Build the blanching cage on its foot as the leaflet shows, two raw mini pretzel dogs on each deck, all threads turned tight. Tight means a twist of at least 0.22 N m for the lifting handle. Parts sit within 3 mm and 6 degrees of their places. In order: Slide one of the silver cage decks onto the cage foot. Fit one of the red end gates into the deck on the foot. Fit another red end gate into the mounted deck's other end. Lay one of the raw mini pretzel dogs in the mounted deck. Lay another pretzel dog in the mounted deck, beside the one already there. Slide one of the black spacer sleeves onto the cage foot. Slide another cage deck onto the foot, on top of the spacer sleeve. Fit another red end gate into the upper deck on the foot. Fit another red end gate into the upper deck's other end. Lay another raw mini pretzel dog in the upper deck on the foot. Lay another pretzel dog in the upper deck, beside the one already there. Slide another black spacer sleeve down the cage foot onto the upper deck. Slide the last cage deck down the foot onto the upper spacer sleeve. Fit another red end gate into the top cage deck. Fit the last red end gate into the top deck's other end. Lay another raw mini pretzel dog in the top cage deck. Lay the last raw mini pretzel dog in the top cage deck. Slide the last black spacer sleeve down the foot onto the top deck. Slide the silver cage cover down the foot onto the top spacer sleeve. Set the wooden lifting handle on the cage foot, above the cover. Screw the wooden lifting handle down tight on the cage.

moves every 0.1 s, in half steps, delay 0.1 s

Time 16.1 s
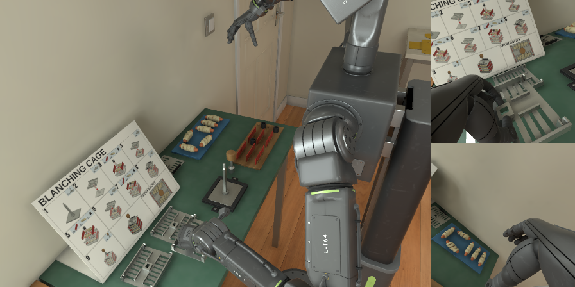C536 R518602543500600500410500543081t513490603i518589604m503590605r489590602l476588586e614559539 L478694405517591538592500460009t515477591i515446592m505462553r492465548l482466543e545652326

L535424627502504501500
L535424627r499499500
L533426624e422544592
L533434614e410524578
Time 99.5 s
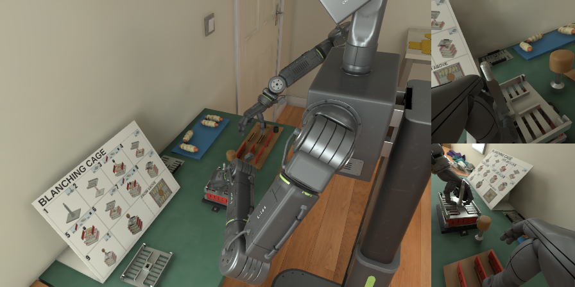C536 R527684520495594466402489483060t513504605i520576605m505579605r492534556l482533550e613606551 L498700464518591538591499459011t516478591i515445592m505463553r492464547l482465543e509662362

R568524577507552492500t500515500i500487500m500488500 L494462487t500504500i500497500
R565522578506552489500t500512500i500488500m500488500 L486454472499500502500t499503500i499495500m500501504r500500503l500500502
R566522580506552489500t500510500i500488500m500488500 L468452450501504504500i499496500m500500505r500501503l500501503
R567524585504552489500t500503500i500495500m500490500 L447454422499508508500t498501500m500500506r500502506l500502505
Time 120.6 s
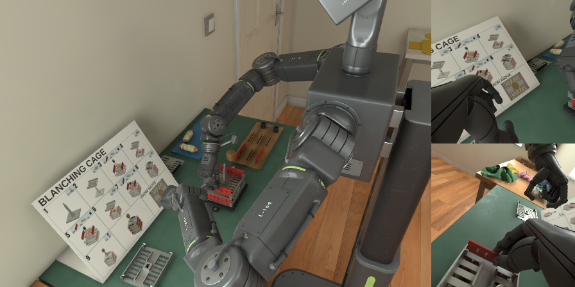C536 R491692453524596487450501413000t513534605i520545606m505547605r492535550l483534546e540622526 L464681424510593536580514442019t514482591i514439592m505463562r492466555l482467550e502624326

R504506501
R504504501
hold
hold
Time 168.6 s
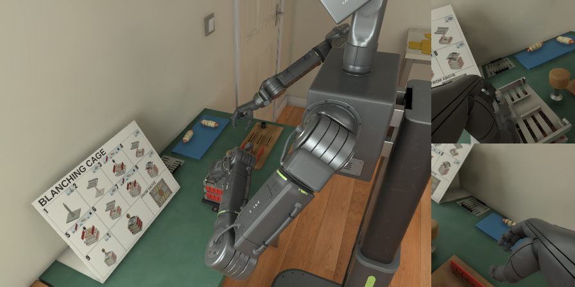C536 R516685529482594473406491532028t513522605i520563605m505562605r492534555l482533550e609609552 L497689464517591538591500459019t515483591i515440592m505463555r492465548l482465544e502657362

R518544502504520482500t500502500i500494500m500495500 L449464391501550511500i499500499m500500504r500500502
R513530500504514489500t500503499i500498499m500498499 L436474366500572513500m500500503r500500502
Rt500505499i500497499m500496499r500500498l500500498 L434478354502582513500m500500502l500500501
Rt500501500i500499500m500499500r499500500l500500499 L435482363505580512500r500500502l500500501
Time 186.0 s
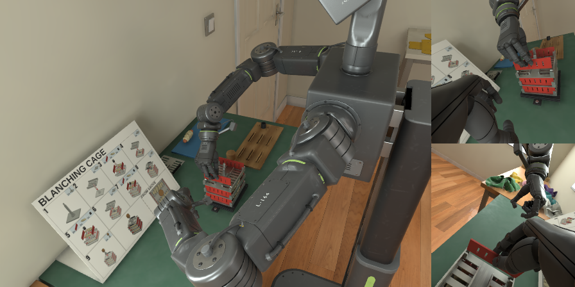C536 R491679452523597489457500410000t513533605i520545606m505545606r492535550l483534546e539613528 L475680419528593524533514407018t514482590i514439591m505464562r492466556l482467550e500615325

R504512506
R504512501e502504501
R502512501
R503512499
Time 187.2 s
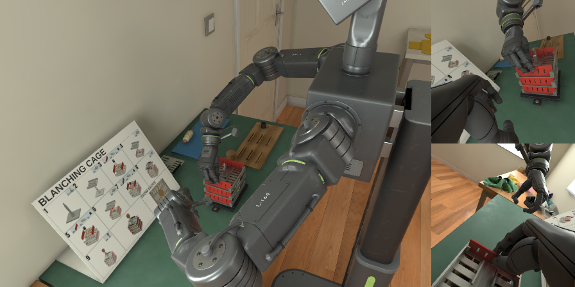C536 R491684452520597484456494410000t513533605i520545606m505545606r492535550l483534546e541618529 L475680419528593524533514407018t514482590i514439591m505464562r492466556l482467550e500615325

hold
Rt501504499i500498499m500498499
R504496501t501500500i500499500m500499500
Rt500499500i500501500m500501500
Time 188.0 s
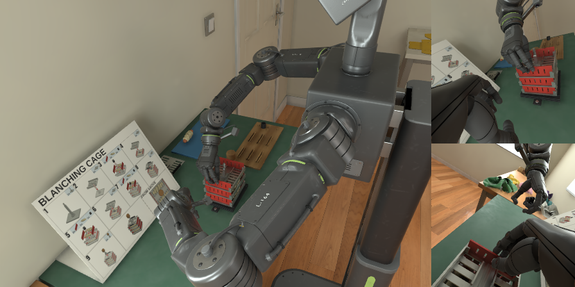C536 R491683452520597484456494410005t513530605i520547606m506547606r492535550l483534546e541617529 L475680419528593524533514407018t514482590i514439591m505464562r492466556l482467550e500615325

R490444543498536499500t500496499i499506499m500506499r500499503
R487450573497558501500r500498503l500499502e544442552
R486464596496574501500i500501500r500499503l500500501e557434558
R491482611497584501500l500500501
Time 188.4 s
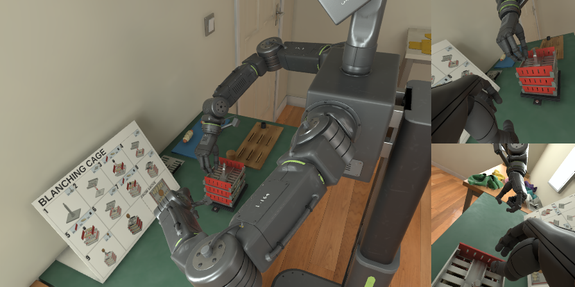C536 R489676459517597480439494421015t513526604i519553605m506553605r492533553l482534548e544611534 L475680418528593524533514407018t514482590i514439591m505464562r492466556l482467550e500615325

R497494613496588501500l500500501
R505500609495588503500r500500501
R512506607495588503500l500500501
R515512608494588504500m500499500l500500501
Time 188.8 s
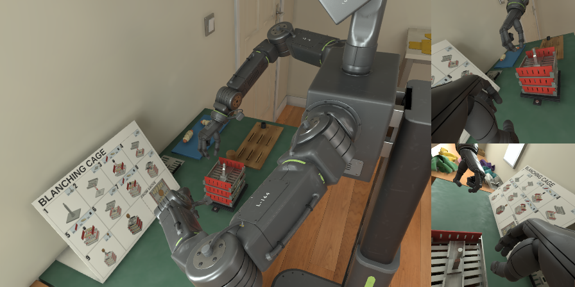C536 R487675477505596473410493458015t513526604i520553606m506554605r492533555l482534549e554601542 L475680419528593524533514407018t514482590i514439591m505464562r492466556l482467550e500615325

R519518611496586505500
R519522605498576506500
R518524592501562504500l500499501
R514520561501542503500
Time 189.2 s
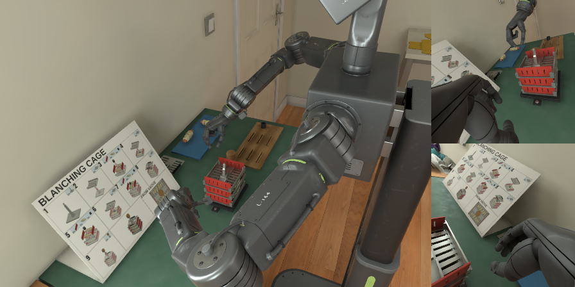C536 R489677493491595472400490500015t513526604i520553606m506553605r492533555l482534549e572612549 L476680419528593524533514407018t514482590i514439591m505464562r492466556l482467550e500615325

hold
hold
hold
hold
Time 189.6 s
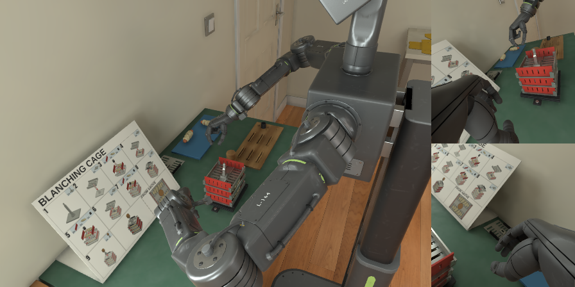C536 R490680499486595474402489514015t513526604i520553606m506553605r492533555l482533550e578616550 L475680419528593524533514407018t514482590i514439591m505464562r492466556l482467550e500615325

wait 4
R503500499
hold
hold
Rt500499500i500502500
Rt499492502i499511502m499494495
Rt500479502i498523502m499485480
Rt500470500i497529499m499484466
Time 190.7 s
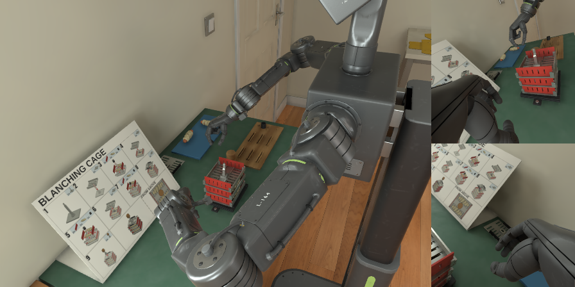C536 R490680499486596474402490514018t513523605i520557606m505551604r492533555l482533550e578617550 L475680419528593524533514407018t514482590i514439591m505464562r492466556l482467550e500615325

Rt500472497i494524496m501491466
Rt500483497m501499482
Rm500500493
Rm500501496
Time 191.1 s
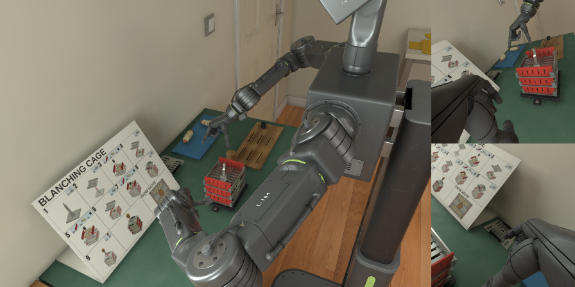C536 R490680499486596474402490514057t512492604i514587605m505536566r492533555l482533550e578617550 L475680419528593524533514407018t514482590i514439591m505464562r492466556l482467550e500615325

hold
R502502520500512500500t500509501i499494501
R502506553499534502500t500515501i500489501
R501514587499558502500t500514501i500488501
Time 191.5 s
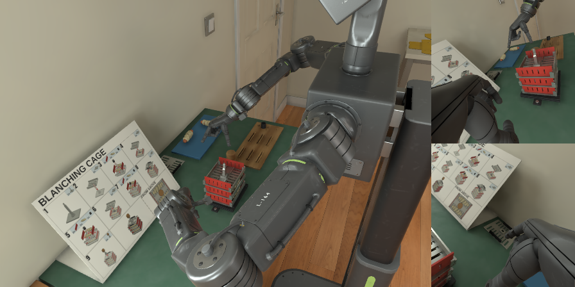C536 R490680499486596474402490515058t513492604i513587605m505537562r492533555l482533550e578617550 L475680419528593524533514407018t514482590i514439591m505464562r492466556l482467550e500615325

R501520608499576504500t500511500i500491500e528524499
R501524614501588504500t500511500i500491500e514528494
R501526614501594504500t500505500i500490500e501528492
R500526609503596505500t500504500i500492500
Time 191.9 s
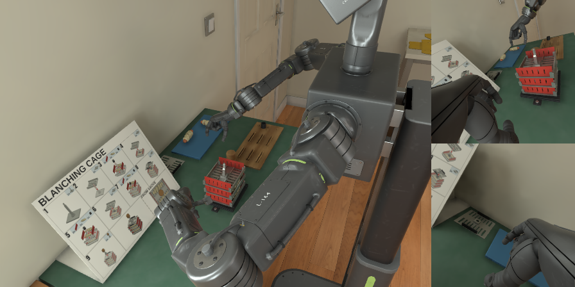C536 R490683514477595480413489548034t513509605i513573606m505537562r492533555l482533550e582620549 L475680419528593524533514407018t514482590i514439591m505464562r492466556l482467550e500615325

R500526605503596505500t500502500i500497500
R500526603505596504500t500503500i500498500
R499526601505596504500t500501499i500496499
R500524597505592504500t500504500i500492499m500500498r500501498l501500498e447530475
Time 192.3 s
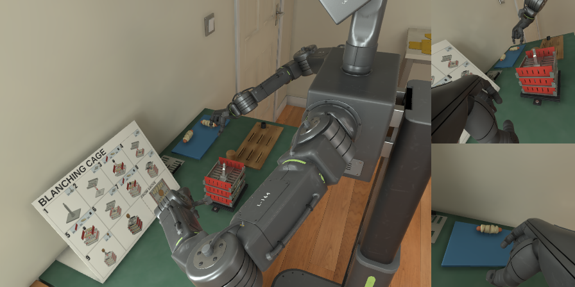C536 R489687531468595494447487584026t513513605i513565606m505537562r492533555l482533550e580625547 L475680419528593524533514407018t514482590i514439591m505464562r492466556l482467550e500615325

R500524584504582501500t500501500i500500499m500499500r500501500l501500500e423484484
R501520576504574501500i500503500m500500501r500500501e403438489
R501518582504572501500t500499500l500500501e391418486
R501516599506578500500e391428473
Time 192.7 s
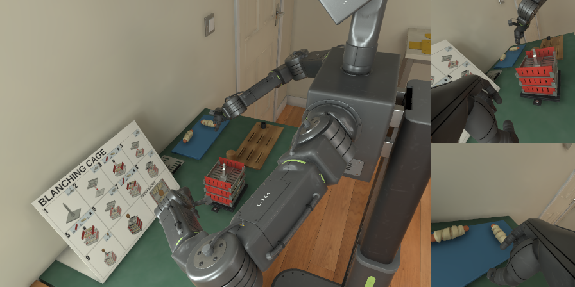C536 R489691545469594510490486599022t513515605i513563605m505536562r492534555l482533550e570626545 L475680419528593524533514407018t514482590i514439591m505464562r492466556l482467550e500615325

R503514608506580500500e403454462
R502510606506574500500e419484457
R501506582504556499500
R501502549502534501500
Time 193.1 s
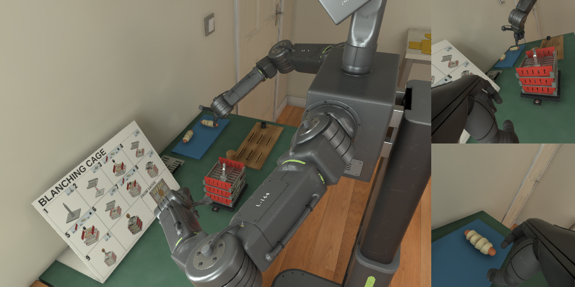C536 R489695561475594524530484594024t513514604i513565605m505537563r492534556l482533550e555617540 L475680419528593524533514407018t514482590i514439591m505464562r492466556l482467550e500615325

R503500522
hold
hold
hold
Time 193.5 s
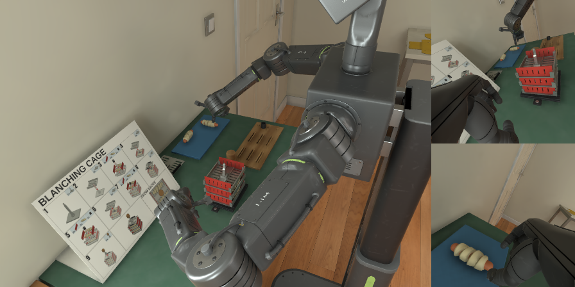C536 R489695568479594528543483589024t513514604i513565605m505537563r492534556l482533550e552618538 L475680419528593524533514407018t514482590i514439591m505464562r492466556l482467550e500615325

hold
hold
R484516518503498499500
R470534534
R467546536503496499500
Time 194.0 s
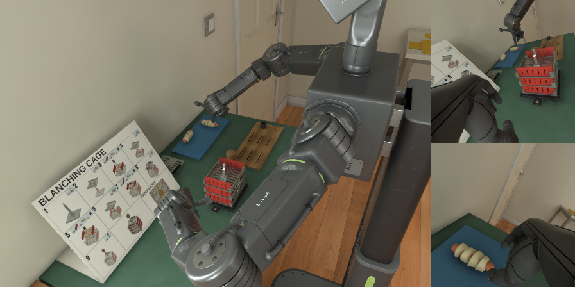C536 R488696569479594528543483589024t513514604i513565605m505537563r492534556l482533550e551618537 L475680419528593524533514407018t514482590i514439591m505464562r492466556l482467550e500615325

R477546526
R489542513
R498538506
R502526501
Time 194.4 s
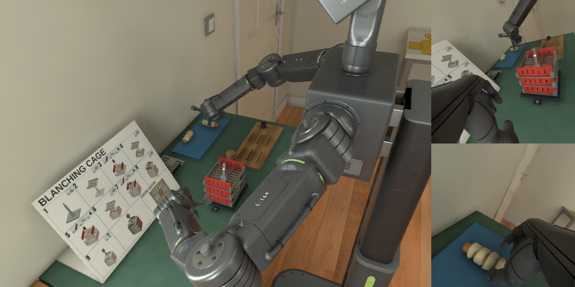C536 R484704573480594528542482589024t513514604i513565605m505537563r492534556l482533550e546625531 L475680419528593524533514407018t514482590i514439591m505464562r492466556l482467550e500615325

hold
hold
hold
hold
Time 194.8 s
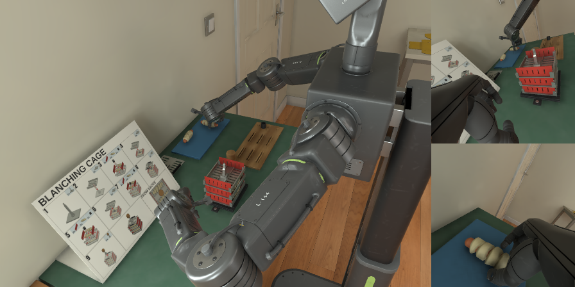C536 R484707573479594529541482589024t513514604i513565605m505537563r492534556l482533550e545628528 L475680419528593524533514407018t514482590i514439591m505464562r492466556l482467550e500615325

hold
Rt500506500i500496500
hold
Ri500496500
Rt500504500i500496500
Rt500504500i500496500
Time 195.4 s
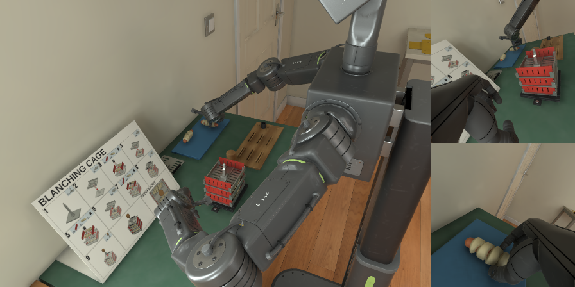C536 R484707573479594529541482589017t513520605i513561605m505537563r492534556l482533550e545628528 L475680419528593524533514407018t514482590i514439591m505464562r492466556l482467550e500615325

Rt500502500i500498500
Rt500504499i500496499m500500499r500500499l500500499
Rt501508498i501492498m500500497r500500498l500500498
Rt501512497i501489497r500500497l501500498
Rt501511497m500500497l501500498
R503490497t501512497i501489498m500500497r500500498l501500498
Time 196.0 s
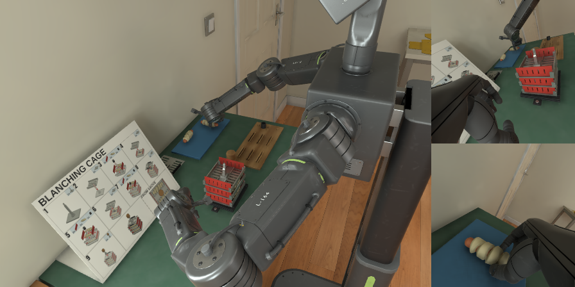C536 R484707573479594529542482589013t513522604i513559605m505537560r492534554l482533549e545628528 L475680419528593524533514407018t514482590i514439591m505464562r492466556l482467550e500615325

R505474491r500500498
R506460468500496500500m500500497r500500498l500500498e512462529
R509452434500486500500e521450540
R512452397500470500500i502488497m500500498r500500498l500500498e528444545
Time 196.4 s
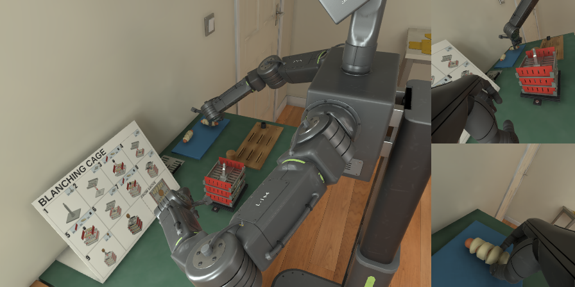C536 R484704572479593529541482589013t513522604i513559605m505537557r492533551l483533547e546625530 L475680419528593524533514407018t514482590i514439591m505464562r492466556l482467550e500615325

R515450368498454499500m500500498r500500498e530448543
R516450354498442499500e524446535
R516450347498434499500m500501498r500501498l500501499e518440529
R515450345498428499500e508440520
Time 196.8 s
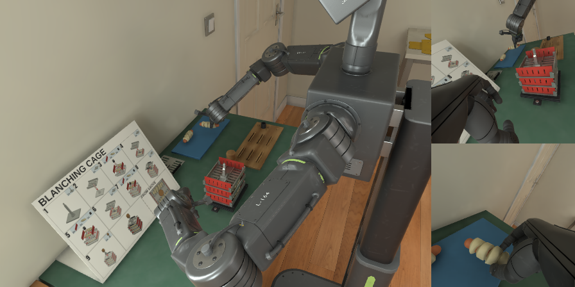C536 R486696554474593524523482596013t513522604i513558605m505537554r492533549l482533545e551617538 L475680419528593524533514407018t514482590i514439591m505464562r492466556l482467550e500615325

R515450345498424499500e506448514
R515448345499420497500e503454509
R512448346498418499500r499501499l500501499e499460504
R512446346498418499500e496462501
